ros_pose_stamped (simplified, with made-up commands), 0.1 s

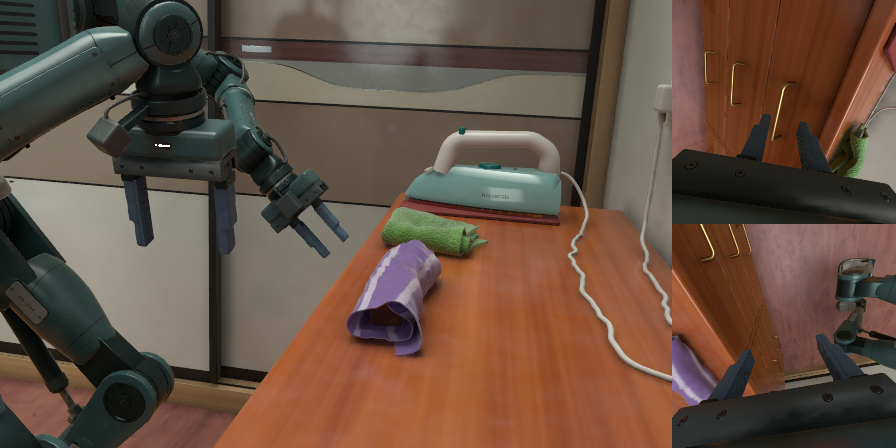R 435 -217 806, 0 21 -98, -100 -2 0, 80. L 479 257 681, 71 0 -70, 70 0 71, 35. Base. Camera 738 -847 993, -22 95 -24, 97 23 4
right_pose: {position: {x: 0.4346, y: -0.2172, z: 0.8060}, orientation: {x: -0.711, y: 0.695, z: 0.074, w: 0.075}}
right_gripper: {position: 0.0798}
left_pose: {position: {x: 0.4794, y: 0.2567, z: 0.6811}, orientation: {x: 0.652, y: 0.652, z: 0.275, w: 0.273}}
left_gripper: {position: 0.0345}
base: {forward: 0.0000, left: 0.0000, turn_left: 0.000}

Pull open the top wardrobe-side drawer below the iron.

left_pose: {position: {x: 0.4835, y: 0.2562, z: 0.6771}, orientation: {x: 0.652, y: 0.652, z: 0.275, w: 0.273}}
base: {forward: 0.0002, left: 0.0001, turn_left: 0.000}
